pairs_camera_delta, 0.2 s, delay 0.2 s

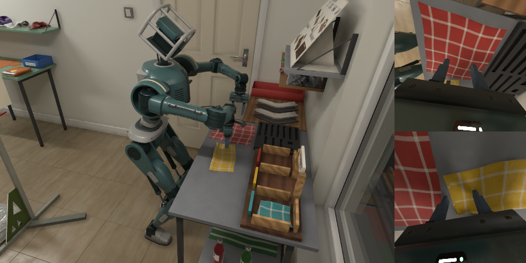R 167 64 1511, -1 86 51, -9 50 -86, 56. L 246 -117 1639, -7 92 39, 96 17 -24, 50. Base. Camera 1629, 2 -85 -52

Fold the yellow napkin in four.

R: position x=+0 y=+6 z=+3 | L: position x=+0 y=+0 z=+0 | base forward=+0 left=+0 turn_left=+0.0
